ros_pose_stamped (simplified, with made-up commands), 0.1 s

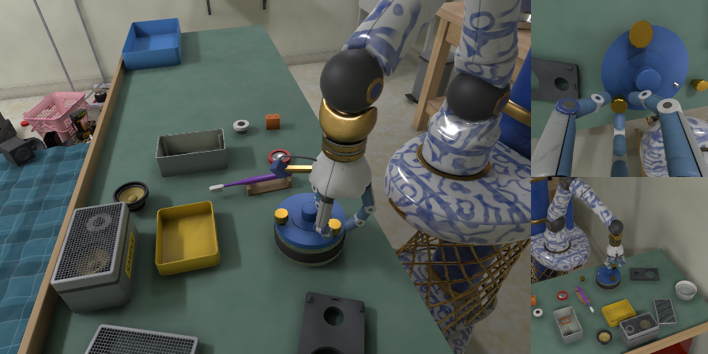R 457 135 971, 0 1 -100, -81 -58 0, 31, tips 0 -23 147, 20 12 147, -21 12 147. Base. Camera 684 469 1413, -24 -72 -65, -94 35 -4
pose: {position: {x: 0.4571, y: 0.1346, z: 0.9715}, orientation: {x: -0.890, y: 0.457, z: 0.002, w: 0.003}}
gripper: {position: 0.0310}
thumb: {thumb_x: 0.0000, thumb_y: -0.0233, thumb_z: 0.1466}
index: {index_x: 0.0200, index_y: 0.0116, index_z: 0.1466}
middle: {middle_x: -0.0208, middle_y: 0.0120, middle_z: 0.1468}
base: {forward: 0.0000, left: 0.0000, turn_left: 0.000}

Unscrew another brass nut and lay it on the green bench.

pose: {position: {x: 0.4573, y: 0.1346, z: 0.9716}, orientation: {x: -0.890, y: 0.457, z: 0.002, w: 0.003}}
gripper: {position: 0.0301}
thumb: {thumb_x: 0.0000, thumb_y: -0.0218, thumb_z: 0.1466}
index: {index_x: 0.0201, index_y: 0.0116, index_z: 0.1464}
middle: {middle_x: -0.0192, middle_y: 0.0110, middle_z: 0.1468}
base: {forward: -0.0002, left: 0.0000, turn_left: 0.000}
